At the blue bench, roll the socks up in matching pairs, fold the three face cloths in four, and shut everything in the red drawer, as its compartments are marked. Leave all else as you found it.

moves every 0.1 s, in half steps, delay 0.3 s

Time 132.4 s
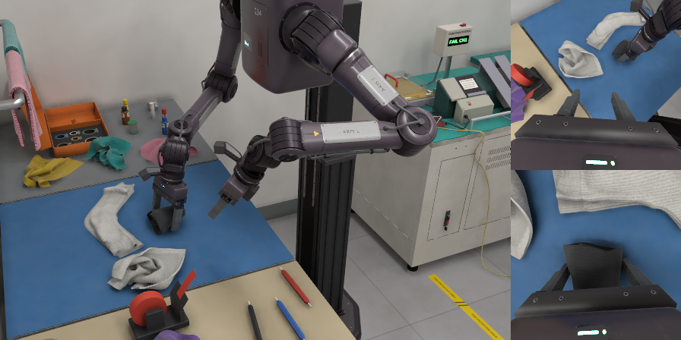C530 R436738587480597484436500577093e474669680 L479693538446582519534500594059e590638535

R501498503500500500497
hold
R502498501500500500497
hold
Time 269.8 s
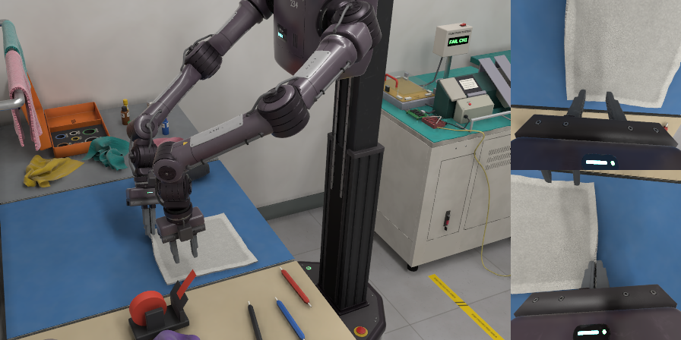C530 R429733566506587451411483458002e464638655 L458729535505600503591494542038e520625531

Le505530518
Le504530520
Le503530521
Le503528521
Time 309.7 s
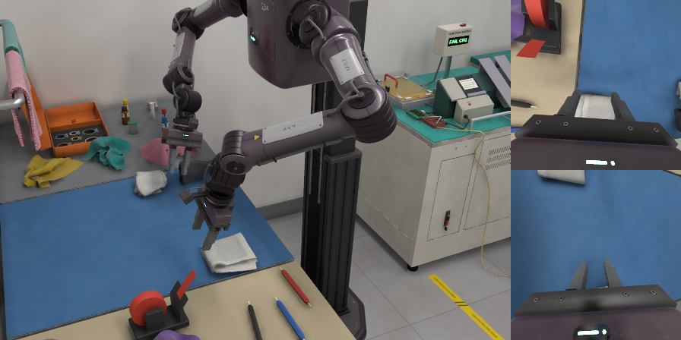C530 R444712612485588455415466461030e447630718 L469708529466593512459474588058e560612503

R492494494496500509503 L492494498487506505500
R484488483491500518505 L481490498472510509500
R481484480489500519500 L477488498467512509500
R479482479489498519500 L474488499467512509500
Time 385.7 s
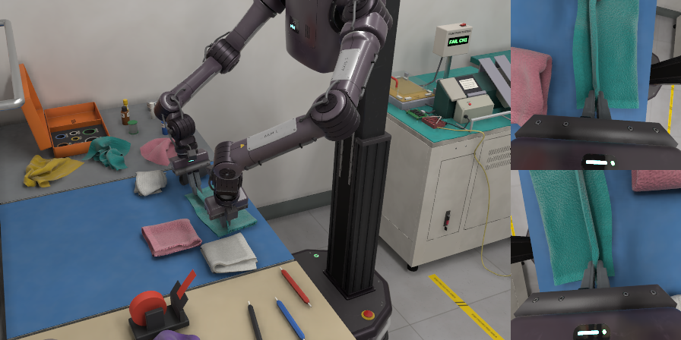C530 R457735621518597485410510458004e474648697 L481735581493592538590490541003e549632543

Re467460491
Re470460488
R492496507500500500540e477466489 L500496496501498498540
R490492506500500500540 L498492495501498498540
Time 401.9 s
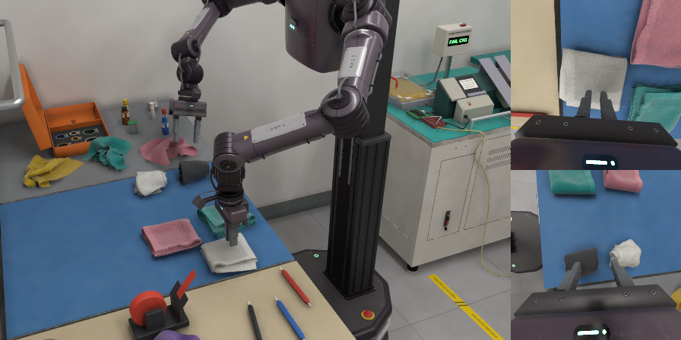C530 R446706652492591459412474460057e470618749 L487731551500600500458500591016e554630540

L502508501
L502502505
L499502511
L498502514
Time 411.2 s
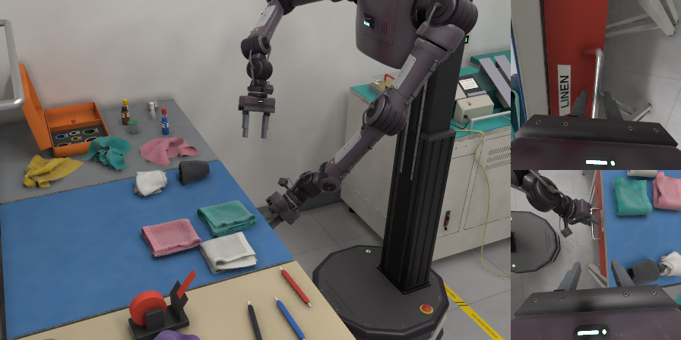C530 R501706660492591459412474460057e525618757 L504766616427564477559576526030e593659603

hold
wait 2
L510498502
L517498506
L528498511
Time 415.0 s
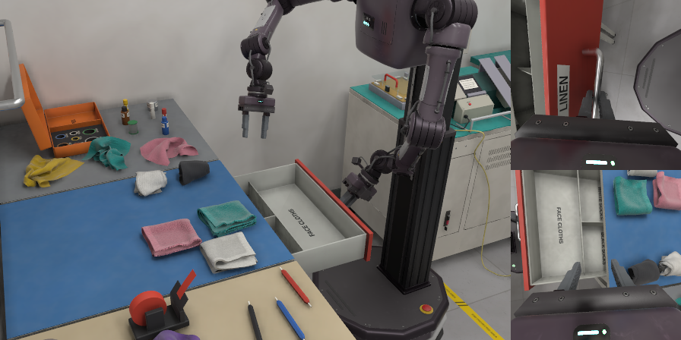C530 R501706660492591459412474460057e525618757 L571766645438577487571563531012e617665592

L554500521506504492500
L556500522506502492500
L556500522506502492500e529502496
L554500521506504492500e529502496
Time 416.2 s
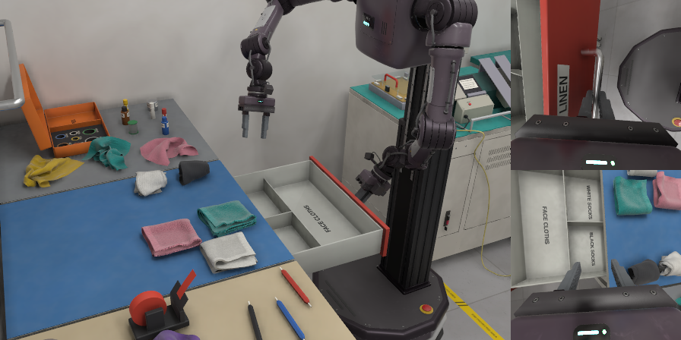C530 R501706660492591459412474460057e525618757 L584766651444583494577555534012e624666591

Re498510499 Le501510485
Re497514501 Le501516483
Re497516501 Le500520480
Re497520501 Le499524479
Re497524501 Le499528479
Re496526503 Le496532480
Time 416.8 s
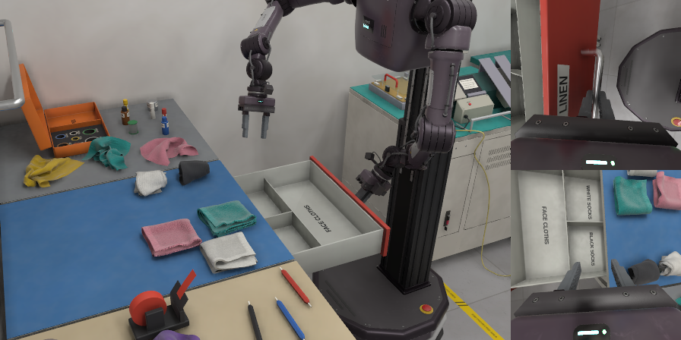C530 R501706660492591459412474460057e525621758 L585766651444583494577554534012e623670589

Re496528503 Le495534482
Re497528501 Le497534483
Re497528501 Le496532485
Re496528500 Le494532489
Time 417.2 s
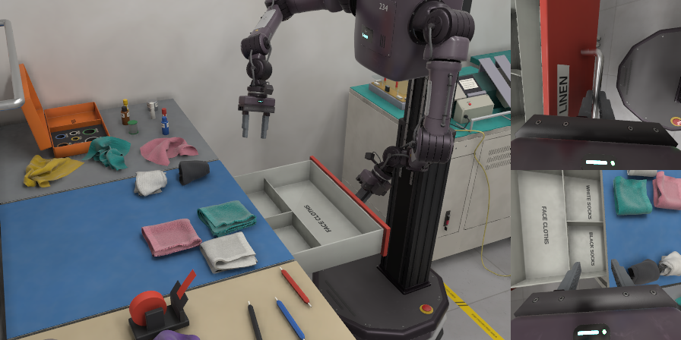C530 R501706660492591459412474460057e525626759 L585766651445583494577554534012e621677585

Re496524498 Le496530489
Re496522498 Le497526492
Re496518498 Le499522493
L518500504
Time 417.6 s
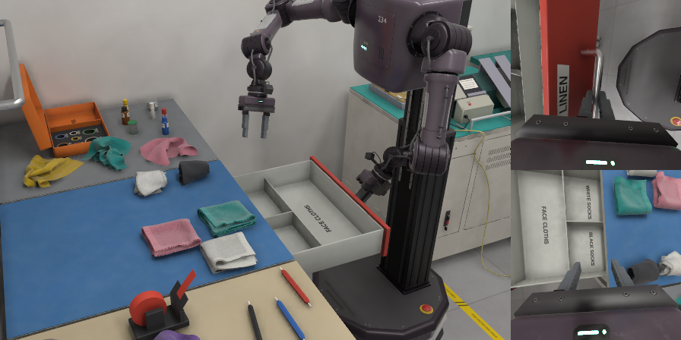C530 R501706660492591459412474460057e524632760 L585766651445583494577554534012e620684583

R504500500e497510496 Le500510496
hold
hold
hold
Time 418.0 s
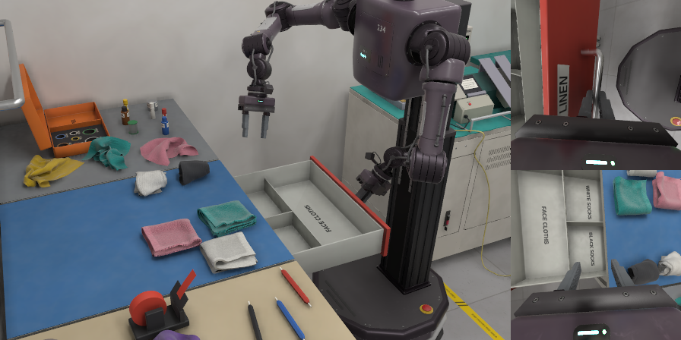C530 R501705660492591459412474460057e524634760 L585766651445583494577554534012e619688583

hold
R492500498499516497504
R481502498501530494509
R475502497501536494500
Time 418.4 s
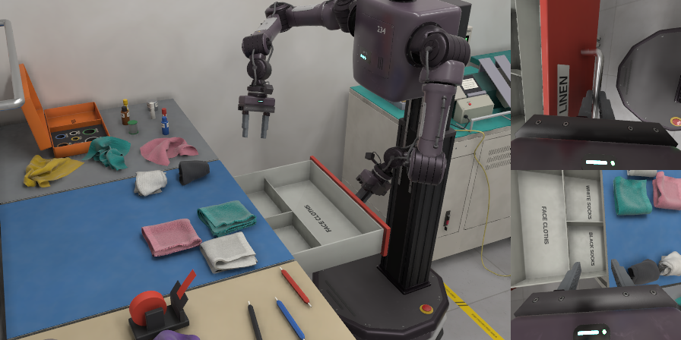C530 R501706660492591459412474460057e524635760 L585766651445583494577554534012e619688583

R471502495501536494514
R469502496499536493500
R466502497499536493504
R463504498501536494500
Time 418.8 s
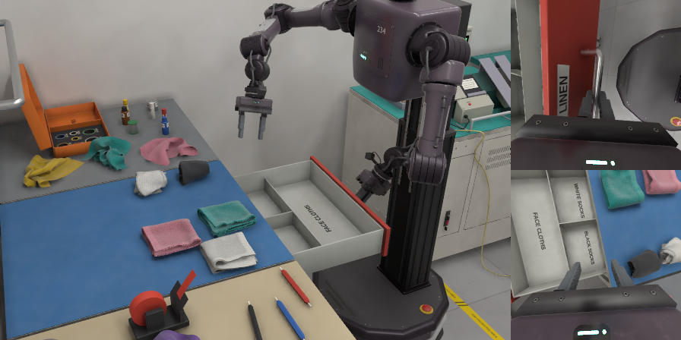C530 R495707660487591461404478480068e523636757 L585766651445583494577554534012e619688583

R461502499501536494505
R460502496501536494500
R458504496501536494505
R458504496500536496500
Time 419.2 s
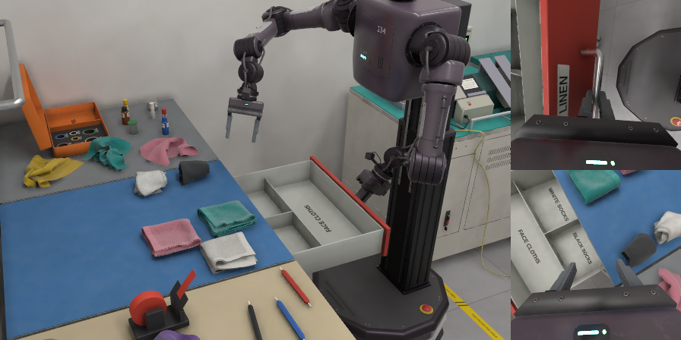C530 R487708659482592465402484507079e520638753 L585766651444583494577554534012e619688583

R457504497500536496505
R457504497501534494500
R458506496499534493504
R461508495499536493500
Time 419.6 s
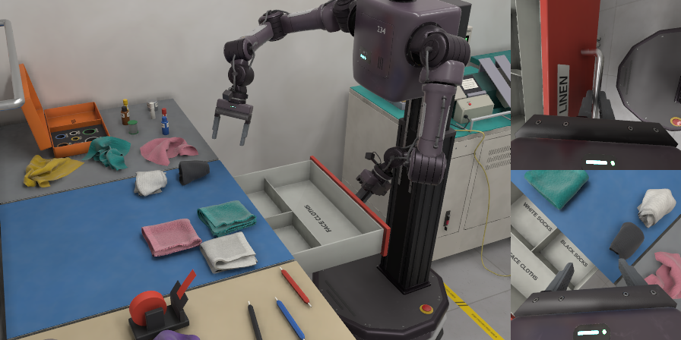C530 R477709658478593471407489535089e517640747 L585766651444583494577554534012e619688583

R462508496501536494505
R462506496501536494500e483500457
R465508495501536494505
R468510494501536494500
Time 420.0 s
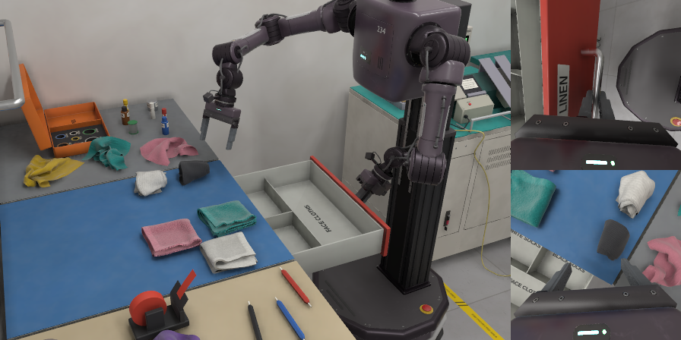C530 R467711658477594477419495559098e514642740 L585766651444583494577554534012e619688583

R470510493501536494504
R475512493501536494500
R479516492500532496500
R480530491499520497500
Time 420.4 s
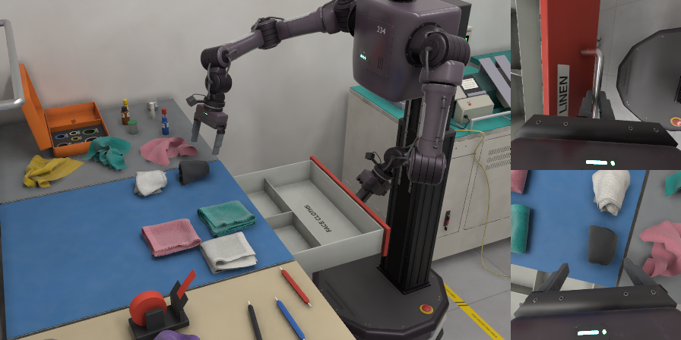C530 R458714656476596484438498579107e511642730 L585766651444583494577554534012e619688583

R483548490
R485568491
R484576492
R488564492
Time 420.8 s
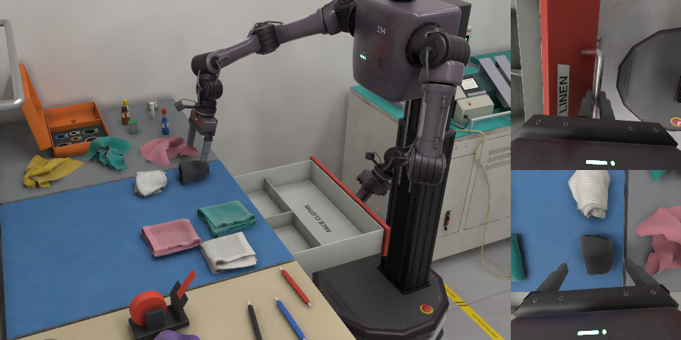C530 R452720655477597488455501589108e511645722 L585766651444583494577554534012e619688583

R495546496
R499522497
hold
hold
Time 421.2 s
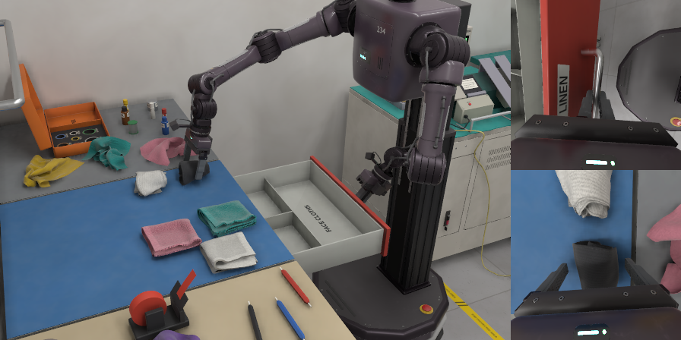C530 R448736653478597488455500589108e512650716 L585766651444583494577554534012e619688583

hold
hold
hold
R506494501
hold
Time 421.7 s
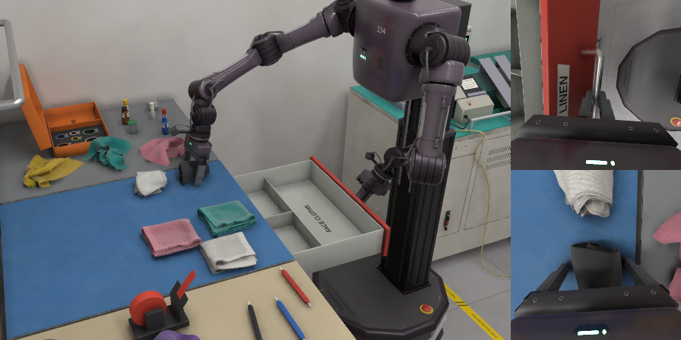C530 R448738653477597488455500589108e512650715 L585766651444583494577554534012e619688583

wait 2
R504498497500500500482
hold
R504496500
hold
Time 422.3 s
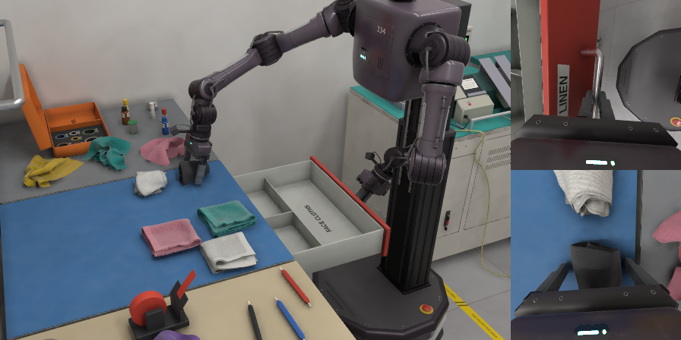C530 R448737653477597488455500589108e512650716 L585766651444583494577554534012e619688583

hold
hold
R504496500502500501482
hold
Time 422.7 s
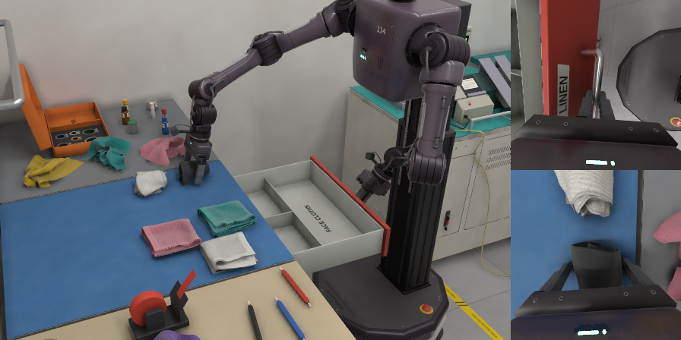C530 R448738653477597488455500589090e512650716 L585766651444583494577554534012e619688583

R503496499499500502500
hold
hold
hold
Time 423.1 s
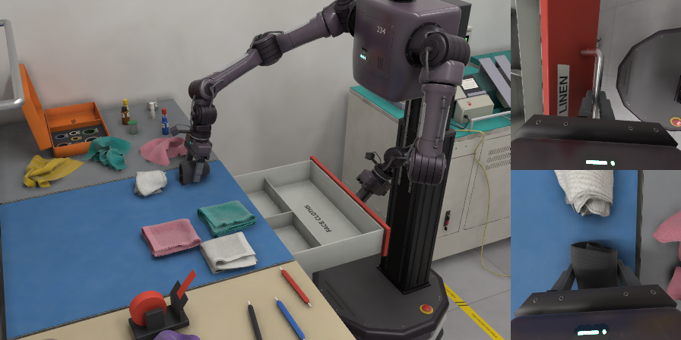C530 R448737653477597489455500589072e512650716 L585766651444583494577554534012e619688583

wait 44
R504496500500500500490
R504496500500500500490
R504498500500500500490
hold
hold
R504496500500500500490
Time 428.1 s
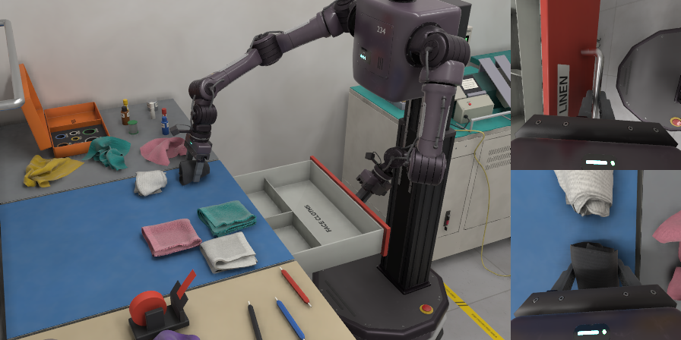C530 R448737653477597488455500589072e512650716 L585766651444583494577554534012e619688583

R504496500500500500490
hold
hold
hold
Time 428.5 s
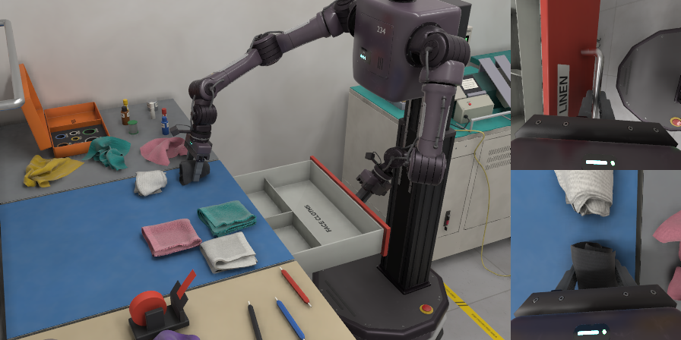C530 R448737653477597488455500589062e512650716 L585766651444583494577554534012e619688583

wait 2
R503496499500500500490
R503498499500500500490
R504498500499500502490
R504498502499500502490
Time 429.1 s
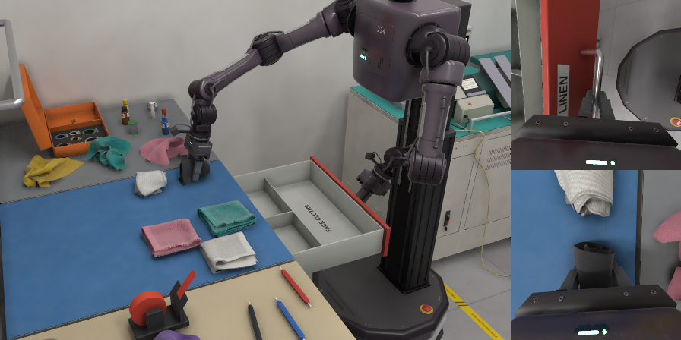C530 R448737653477597488455500589045e512650715 L585766651444583494577554534012e619688583

hold
hold
hold
hold
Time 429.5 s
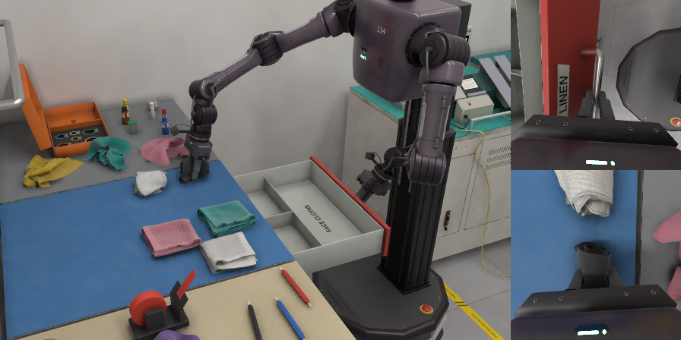C530 R448737653477596488455500589032e512650716 L585766651444583494577554534012e619688583

R504496500502500501503
hold
R504498500500500500500
hold
R504494502
R506474501500500500497
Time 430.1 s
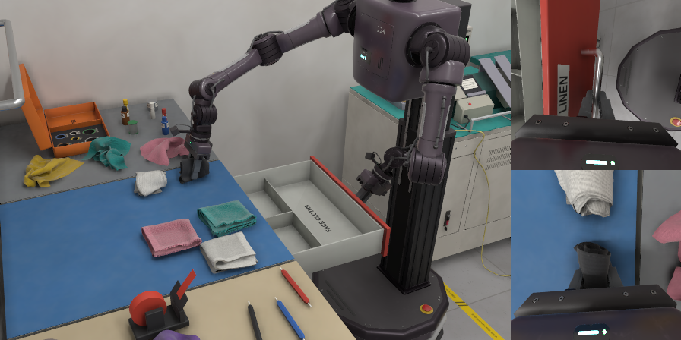C530 R448737653477597488455500589032e512650716 L585766651444583494577554534012e619688583

R511450501e492478512
R516440503500500500496
R521442503500500500508
R533462500500502500503
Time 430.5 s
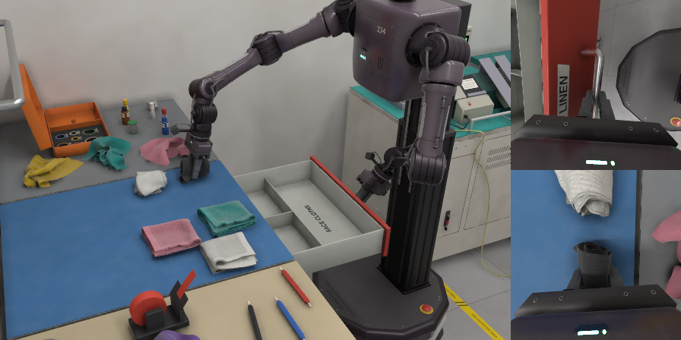C530 R449734653477597488455500589035e511648718 L585766651444583494577554534012e619688583

R546480497
R563490492
R577490486500502500500
R587492484
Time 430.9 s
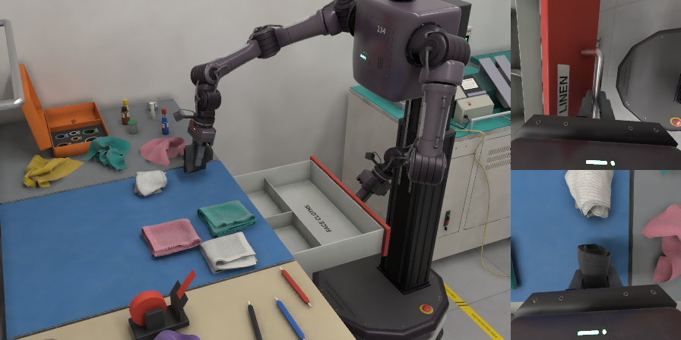C530 R454724653477597488455500589031e511646724 L585766651444583494577554534012e619688583

R593494482500502500500
R588494482e498496499
R580498485500502500500e490480493
R575510487e493486492
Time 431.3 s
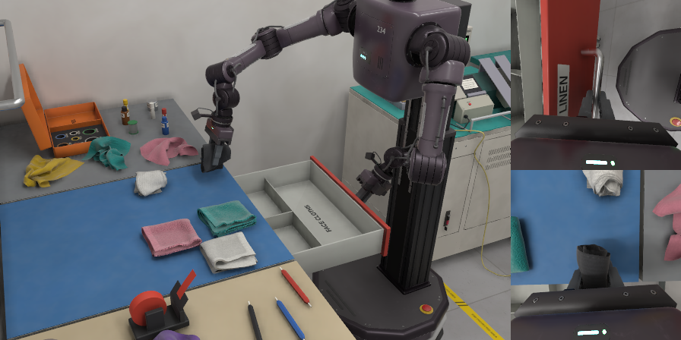C530 R471723650476596488456500590035e513649728 L585766651445583494577554534012e619688583

R572524488501502498500e499504488
R568538488
R562550490
R550548493
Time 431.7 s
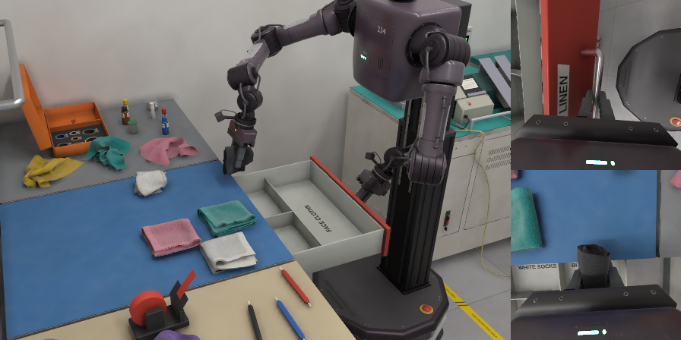C530 R488725647476596489458500591035e512647727 L585766651444583494577554534012e619688583

R536534495
R520518496
hold
hold
